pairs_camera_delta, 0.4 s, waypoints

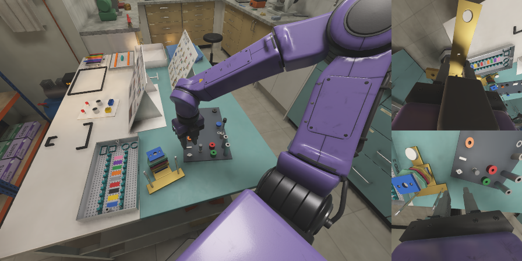R -25 45 572, -1 67 74, 87 -37 34, 32. L -547 129 265, 0 66 75, 33 -71 62, 34. Base. Head -40 49. Camera 600, 0 -66 -75

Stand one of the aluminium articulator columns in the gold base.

R: position x=+156 y=-16 z=+33 rotation rx=+0.6 ry=+0.3 rz=-0.5 | L: position x=+0 y=+0 z=+0 grip=-8 | base forward=+0 left=+0 turn_left=+0.0 | head pan=+0.1 tilt=+0.0
